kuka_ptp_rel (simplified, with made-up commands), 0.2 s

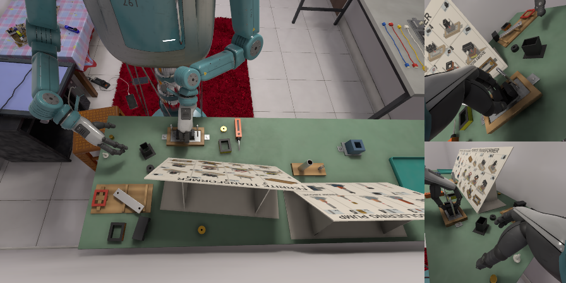R joints 6 29 -17 97 69 -61 -12, 379 -148 875, -28 47 -83, 86 51 0, 92, tips 15 -7 124, 21 100 126, 4 101 125. L joints 4 20 -49 113 -16 -75 54, 342 94 840, -1 1 -100, -100 0 1, 28, tips 16 -25 124, 24 -68 125, 6 -67 125. Torso joints 417. Base. Camera 713 150 1558, -42 6 -90, 2 100 6

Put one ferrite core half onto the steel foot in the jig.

R: PTP_REL {A1 4.55, A2 -4.15, A3 -4.85, A4 -0.54, A5 -7.76, A6 -0.48, A7 4.94}
R: GRIP(71.1)
R: SET_thumb({thumb_x 0.2, thumb_y 7.5, thumb_z 0.0})
R: SET_index({index_x -0.1, index_y -8.2, index_z 0.1})
R: SET_middle({middle_x 0.0, middle_y -7.2, middle_z 0.0})
L: PTP_REL {A1 0.07, A2 -0.01, A3 0.10, A4 0.96, A5 0.16, A6 -0.95, A7 -0.37}
L: GRIP(29.6)
L: SET_thumb({thumb_x -0.2, thumb_y 5.3, thumb_z 1.0})
L: SET_index({index_x 0.8, index_y -3.1, index_z 0.6})
L: SET_middle({middle_x 0.2, middle_y -3.1, middle_z 0.8})
